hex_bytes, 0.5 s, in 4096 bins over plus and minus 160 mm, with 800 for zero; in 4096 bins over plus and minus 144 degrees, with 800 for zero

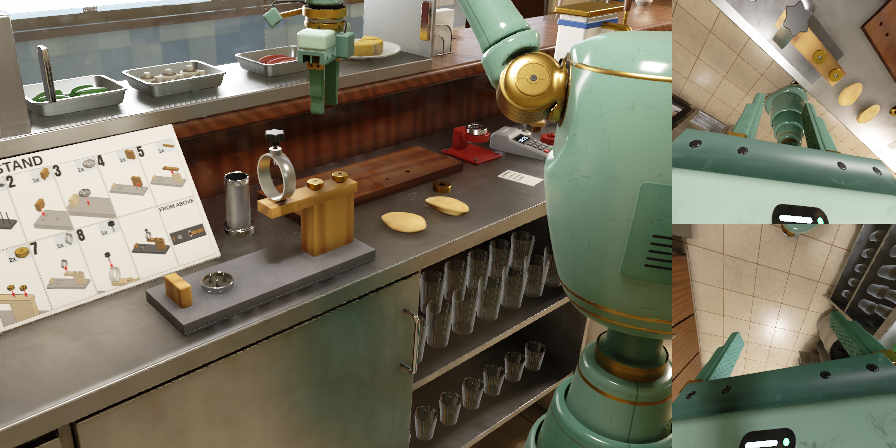R 955 374 1331, 0 100 0, -92 0 39, 110. L -17 311 1111, 0 100 0, 37 0 93, 48. Base. Camera 1557, 0 43 90, 100 -1 0

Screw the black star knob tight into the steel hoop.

done
